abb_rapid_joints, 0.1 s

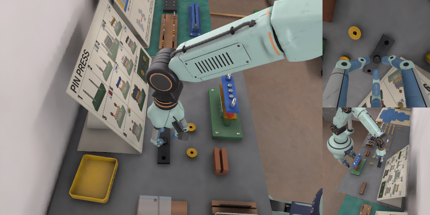R joints -2 24 92 -1 52 -18, 508 21 50, 0 0 -100, 94 35 0, 32, tips 0 -25 146, 20 12 146, -20 12 146. Torso joints 155. Base. Camera 356 408 689, 25 -58 -78, -92 -39 0
MoveAbsJ [-2.4,24.3,92.1,-0.8,52.1,-17.5], vmax, fine, tool0;
g_MoveTo 31.8;
Set_thumb [0.0,-25.2,146.3];
Set_index [20.4,11.5,145.9];
Set_middle [-19.9,11.6,146.1];
Set_torso [155.0];
Set_base [0.0,0.0,0.0];

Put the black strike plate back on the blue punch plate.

MoveAbsJ [-2.4,24.3,92.4,-0.6,51.6,-17.7], vmax, fine, tool0;
g_MoveTo 35.1;
Set_thumb [0.0,-26.3,146.7];
Set_index [22.2,12.4,146.5];
Set_middle [-21.8,12.5,146.8];
